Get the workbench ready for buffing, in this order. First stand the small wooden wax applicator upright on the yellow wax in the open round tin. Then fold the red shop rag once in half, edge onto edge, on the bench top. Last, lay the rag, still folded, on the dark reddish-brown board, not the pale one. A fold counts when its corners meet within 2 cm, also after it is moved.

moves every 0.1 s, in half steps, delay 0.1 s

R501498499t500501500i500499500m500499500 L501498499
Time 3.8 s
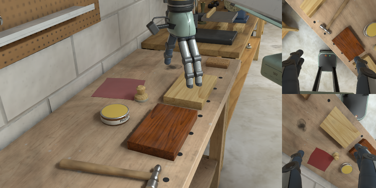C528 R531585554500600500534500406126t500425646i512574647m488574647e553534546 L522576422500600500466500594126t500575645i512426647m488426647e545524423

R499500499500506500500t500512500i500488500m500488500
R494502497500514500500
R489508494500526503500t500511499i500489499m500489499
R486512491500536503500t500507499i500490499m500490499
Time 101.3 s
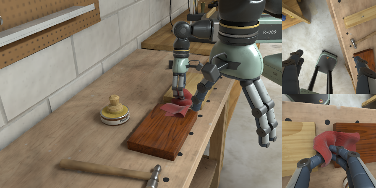C528 R532637500496598481462481409000t500495643i512507645m488506645e559577512 L537575364500600500433500575126t500575645i512426647m488426647e558523374

Rt500502498i500498498m500500499
Rt500489501i500510500m500511501
Rt500479503i500517501m500519502
Rt500478503i500518502m500519502
Rt500486502m500513501
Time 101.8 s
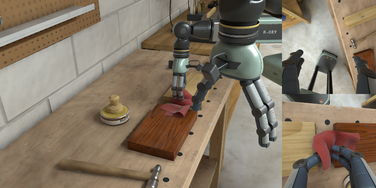C528 R532637500496598481462481409025t500479645i512520646m488520646e559577512 L537575364500600500433500575126t500575645i512426647m488426647e558523374

hold
Ri500502500m500502500
hold
R500498500
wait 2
R507488513500498497500t500489500i500512500m500511500
R511476526503494494500t500488500m500512500
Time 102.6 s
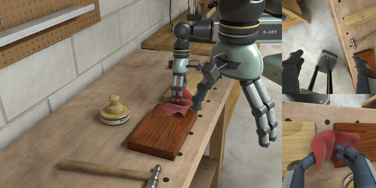C528 R532636500496598481462481409036t500473646i512526647m488526647e559577512 L537575364500600500433500575126t500575645i512426647m488426647e558523374

R512464536503488492500
R509456536505482490500
R502450528505472490500
R492446518503464492500
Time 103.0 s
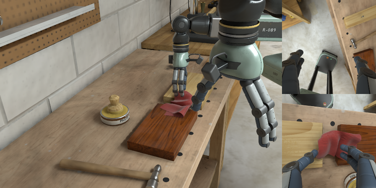C528 R534631506503598483469485406059t500461646i512537647m488537647e556571516 L538575364500600500433500575126t500575645i512426647m488426647e558523374

R486446508502458493500
R480452502499456493500
R477464497496454496500
R473474489492454500500
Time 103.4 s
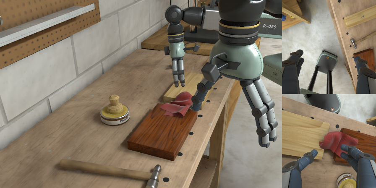C528 R531622508511598485492486401059t500461646i512537647m488538647e549565516 L537575364500600500433500575126t500575645i512426647m488426647e558523374

R471486484489456503500
R467496479484458504500
R464504476483458505500
R464508476481458507500
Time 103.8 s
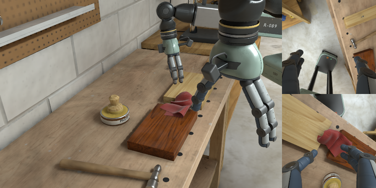C528 R526620505514597481519479404059t500461646i512537647m488538647e541564515 L537575364500600500433500575126t500575645i512426647m488426647e558523374

R462508475480460508500
R462508475480460508500
R461508476480460508500
R462510475480460508500
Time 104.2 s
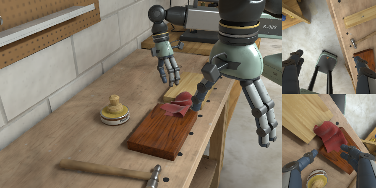C528 R519621500516595474542470415059t500461646i512537647m488538647e534566516 L537575364500600500433500575126t500575645i512426647m488426647e558523374

R462510475480460508500
R462508475481460507500
R462508475481458507500
R464508476483460508500
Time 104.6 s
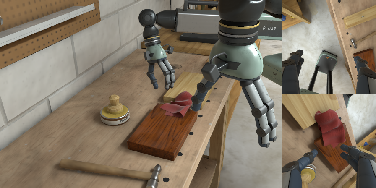C528 R513623496519592467563463432059t500461646i512537647m488538647e525569515 L537575364500600500433500575126t500575645i512426647m488426647e558523374

R469508479484466507500
R478504485489476505500
R488502490491486503500
hold
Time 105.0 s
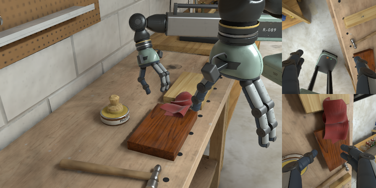C528 R508625492523590463576460449059t500461646i512537647m488538647e519571514 L537575364500600500433500575126t500575645i512426647m488426647e558523374

R500498500
hold
hold
R503502503507504504500
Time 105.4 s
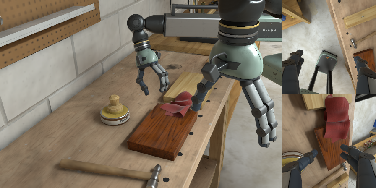C528 R507625492523590462577459451059t500461646i512537647m488538647e518571515 L537575364500600500433500575126t500575645i512426647m488426647e558523374

R504508507515506507500
R507514513524510513500
R508518517529512516500
R508522520535516519500
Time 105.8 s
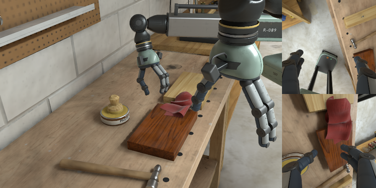C528 R508627494517594470577468444059t500461646i512537647m488538647e524571511 L537575364500600500433500575126t500575645i512426647m488426647e558523374

R509524521536516521500
R509524521536516521500
R511524520536516521500
R508528520533514518500
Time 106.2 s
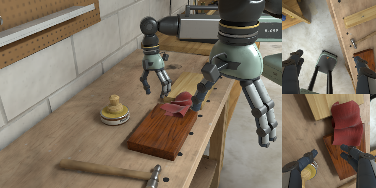C528 R509631498503599490573490433059t500461646i512537647m488538647e533572505 L537575364500600500433500575126t500575645i512426647m488426647e558523374

R507532516528512515500
R505536511520508509500
R504536504
R501526501504502502500
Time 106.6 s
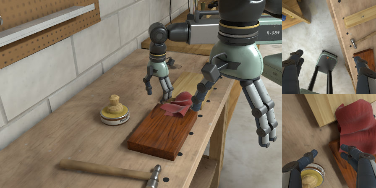C528 R510637501495600505568507427059t500461646i512537647m488538647e538577500 L537575364500600500433500575126t500575645i512426647m488426647e558523374

hold
hold
hold
hold
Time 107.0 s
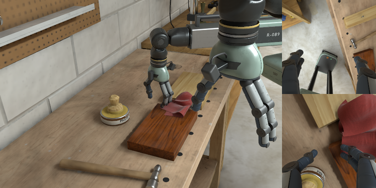C528 R510640501495600506568508427059t500461646i512538647m488538647e538579500 L537575364500600500433500575126t500575645i512426647m488426647e558523374

Ri500501500
R501500501
hold
hold
R500500500
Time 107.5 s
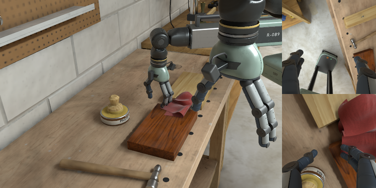C528 R510640501495600506568508427060t500461646i512538647m488538647e538579500 L537575364500600500433500575126t500575645i512426647m488426647e558523374

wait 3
R499500496501496501500
R497500489501488501500
R496502479500480500500
R495502474500476500500m500501500
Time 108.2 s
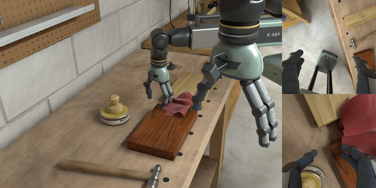C528 R509640500494600506572508431059t500461646i512538646m488537646e538579499 L538575364500600500433500575126t500575645i512426647m488426647e558523374

R494502470500474500500
R494502470500472500500
R494502470500472500500
R494502470500472500500
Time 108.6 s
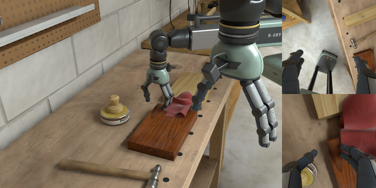C528 R508640495494600505582508443059t500461646i512537646m488537646e537579495 L538575364500600500433500575126t500575645i512426647m488426647e558523374

R495502469499472501500m500502501
R495502469499472501500
R502502473500476503500i500502501
R506502478501482501500
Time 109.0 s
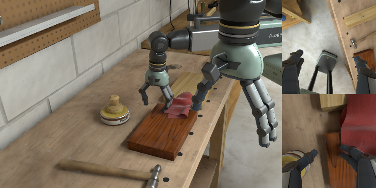C528 R508640490493600503590508457059t500461646i512538646m488537647e537579492 L538575364500600500433500575126t500575645i512426647m488426647e558523374

R513502482501486501500
R516504485500490500500m500503500
R514504489500492500500i500503500
hold
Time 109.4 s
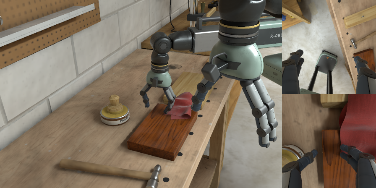C528 R510640487493600503593508464059t500461646i512537647m488537647e539579490 L538575364500600500433500575126t500575645i512426647m488426647e558523374

Ri500504500
R501502499m500503501
hold
Ri500504501
Rm500503501
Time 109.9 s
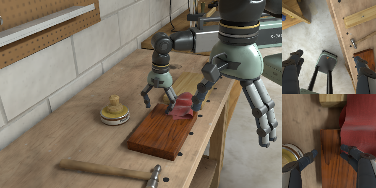C528 R510640487493600503593508464060t500461646i512539647m488538647e539579490 L538575364500600500433500575126t500575645i512426647m488426647e558523374

R501500499t500507500i500494501m500494501
R501486499501502501500t500512500i500488500m500488500
R504472496500506500500t500512500i500488500m500488500
R512470489499516499500t500504499i500497499m500497499
R520480481497526497500t500513497i500490498m500490498
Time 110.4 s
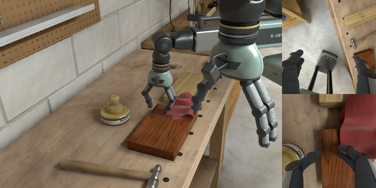C528 R510637486493600503592508463040t500472646i512529647m488528647e539576489 L537575364500600500433500575126t500575645i512426647m488426647e558523374

R528492474496536496500t500505499i500496499m500496499
R530498471496540493500t500513497i500489498m500489498
R532502470495542491500t500496502i500500501m500501501
R532502470495542491500t500495501
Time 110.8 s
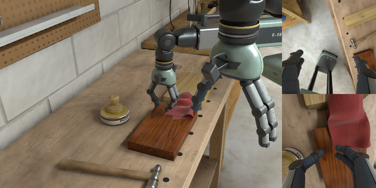C528 R515636482497600502583504444023t500481644i512522645m488521645e542576486 L537575364500600500433500575126t500575645i512426647m488426647e558523374

R530502471494542494500
R528504474494538494500
R522510479496528496500i500501500m500501500
R513514488499518496500
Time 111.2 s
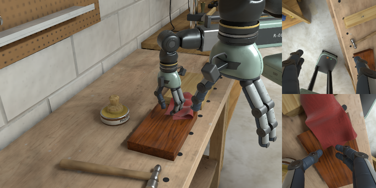C528 R520637477501600499567499426033t500474645i512524647m488525647e544577484 L537575364500600500433500575126t500575645i512426647m488426647e558523374

R506512494
R501506499499504499500
hold
hold
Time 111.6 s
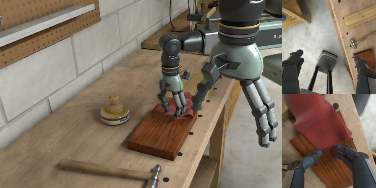C528 R521639476502600498562497422033t500474645i512525647m488525647e544578483 L537575364500600500433500575126t500575645i512426647m488426647e558523374

hold
R501506501
R501512501
hold
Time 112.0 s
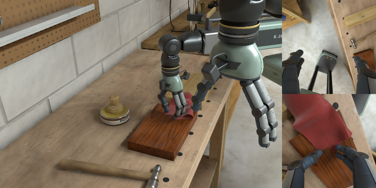C528 R522640476502600498562497422033t500474645i512525647m488525647e545579484 L537575364500600500433500575126t500575645i512426647m488426647e558523374

R501504501
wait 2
R501500501t500499501
R500502500
R500504500
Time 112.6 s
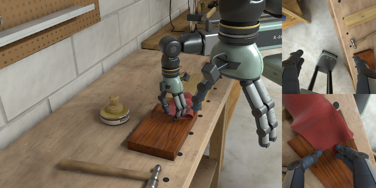C528 R522641476502600498562497422034t500474646i512525647m488525647e545580484 L537575364500600500433500575126t500575645i512426647m488426647e558523374

R500504500
hold
R501506499
Rt500499500
hold
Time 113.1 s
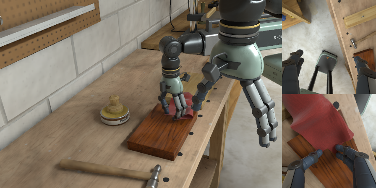C528 R522641476502600498562498422034t500474645i512525646m488525647e545580484 L538575364500600500433500575126t500575645i512426647m488426647e558523374

hold
Rt500504500i500495500m500495500
R501504499
R503502497m500495500
R504504496t500504500i500495500m500495500
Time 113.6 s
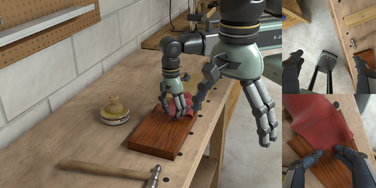C528 R522641476502600498562498422027t500476645i512521646m488521647e545580483 L538575364500600500433500575126t500575645i512426647m488426647e558523374

R506504494t500504500i500496500m500495500
R507504493t500504500i500496500m500495500
R507502493t500504500i500496500m500495500
R506502492t500504501i500496501m500495500
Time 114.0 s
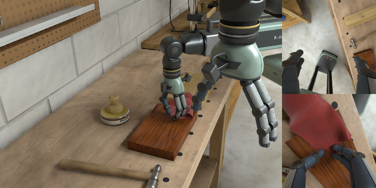C528 R523641475502600498562498422019t500480645i512516646m488515647e546580483 L538575364500600500433500575126t500575645i512426647m488426647e558523374

R506502492t500504501i500496501m500495500
R506504492t500504500i500496500m500496500
R507504493t500506500i500496500
R507504493t500506500
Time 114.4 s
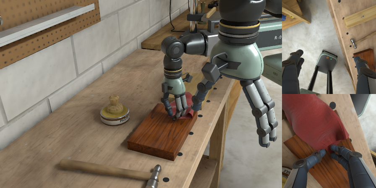C528 R523641474502600498562498422010t500483646i512511646m488511647e546580482 L538575364500600500433500575126t500575645i512426647m488426647e558523374

hold
Rt500504498i500497499m500495498
Rt500507497i500494498m500492498
Rt500508496i500493497m500491497
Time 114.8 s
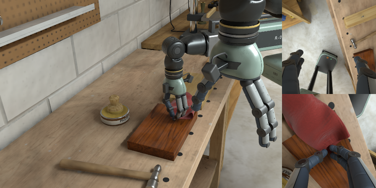C528 R524641473502600498562497422001t500489644i512508646m488507646e547580482 L538575364500600500433500575126t500575645i512426647m488426647e558523374

Rt500505498i500495499
R500500500m500497499
Rt500499501i500500501m500500501
Rt500498501i500501501m500501501
R500492500t500497501i500503501m500503501
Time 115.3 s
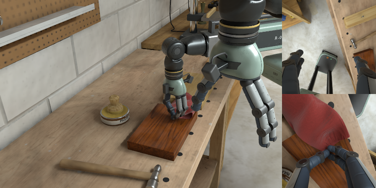C528 R524641473502600498562497422000t500492643i512504645m488503645e547580482 L538575364500600500433500575126t500575645i512426647m488426647e558523374

R500480500501498501500t500490502i500511502m500512502
R499474501501490501500t500482502i500520502m500521502
R497476506503480503500t500481502i500521501m500521501
R494484511503470506500t500487500m500516500
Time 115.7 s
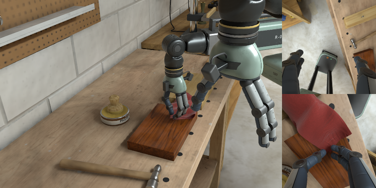C528 R524638474501600499566498425025t500477646i512520647m488519647e547577481 L537575364500600500433500575126t500575645i512426647m488426647e558523374

R493490515503462506500
R491494517504456507500
R490496515504454507500t500499500
R491496514504456507500
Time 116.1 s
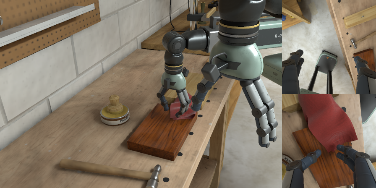C528 R522637476497600501582503443039t500471645i512528647m488527647e548576483 L537575364500600500433500575126t500575645i512426647m488426647e558523374

R493496515504456507500
R493496515504456507500
R491496517504456507500
R493496515503460506500
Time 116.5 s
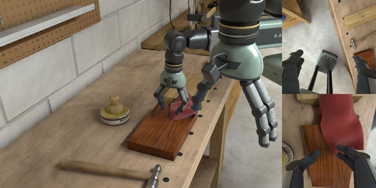C528 R520636479493600502594507467040t500471645i512528647m488528647e549576484 L537575364500600500433500575126t500575645i512426647m488426647e558523374

R493496513503468506500
R497496508503478503500
hold
hold
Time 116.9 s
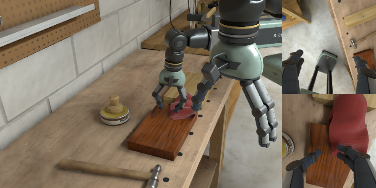C528 R519636481490600502598510483040t500471645i512528647m488528647e550576486 L537575364500600500433500575126t500575645i512426647m488426647e558523374

hold
R500506497
R502512496
R502518493
R503516494
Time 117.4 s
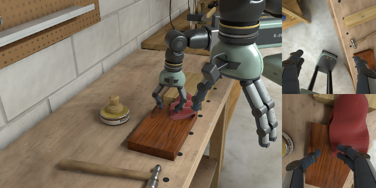C528 R520637480490600502598510483040t500471645i512528647m488528647e550578485 L537575364500600500433500575126t500575645i512426647m488426647e558523374

R502512496
hold
hold
hold
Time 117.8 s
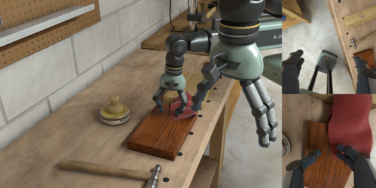C528 R520640479490600502598510483040t500471645i512528647m488528647e550579485 L537575364500600500433500575126t500575645i512426647m488426647e558523374

hold
hold
R500500500
R500502500
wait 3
R494502494499502501500m500501500
R483502485499506501500
R474502475500510500500
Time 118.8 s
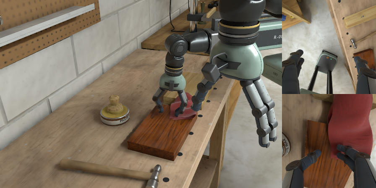C528 R519640479490600502598510482040t500471645i512528647m488528646e549579484 L538575364500600500433500575126t500575645i512426647m488426647e558523374

R467500468500512500500i500501500
R466500467500514500500
R464500465500514503500
R463500466500514503500
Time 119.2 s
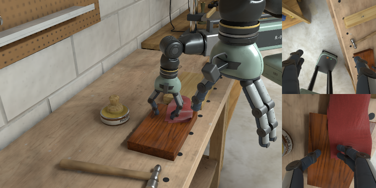C528 R514640474491600503596509475040t500471645i512528646m488528646e543579479 L538575364500600500433500575126t500575645i512426647m488426647e558523374

R464500468500514500500
R464500468500512500500
R464500468500512500500
R463500469499512501500
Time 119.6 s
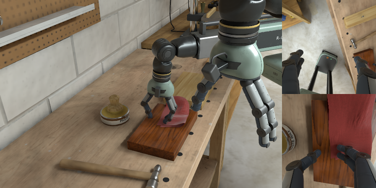C528 R508640469491600504594510468040t500471645i512528646m488528646e536579474 L538575364500600500433500575126t500575645i512426647m488426647e558523374

R461500471499512501500
R460500472499512501500
R460500472501512501500
R461500474501512501500
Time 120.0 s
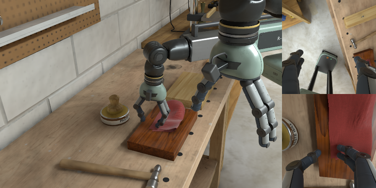C528 R501640463491600504592510461040t500471645i512528646m488528646e529579469 L538575364500600500433500575126t500575645i512426647m488426647e558523374

R464500474500512500500i500499500
R471500481
R483500488
R493500496
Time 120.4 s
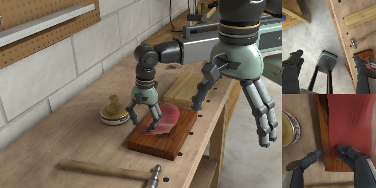C528 R495640459492600505589509455040t500471645i512528646m488528646e523579465 L537575364500600500433500575126t500575645i512426647m488426647e558523374

hold
Ri500500501m500500501
R500500500501502501500
hold
hold
